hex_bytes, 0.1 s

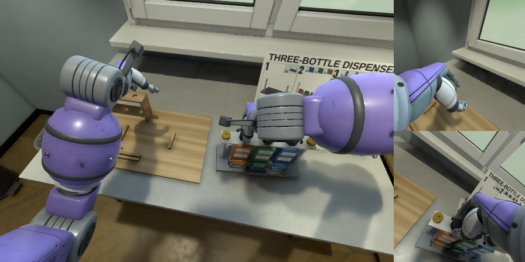R 136 415 288, -2 100 0, 24 1 97, 24, tips 14 27 124, 24 67 125, 6 67 125, -10 42 56. L -133 333 399, 47 78 42, 67 0 -74, 26, tips 15 -19 124, 15 -76 126, 6 -44 74, -10 -41 66. Base. Head 3 54. Camera 575, 0 81 58, 100 0 0

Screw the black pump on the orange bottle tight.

7FB7FD801804806A77E73800800800800800800800800800800800800800800800800800800BA7800800800800800800800800800800800800800800800800800
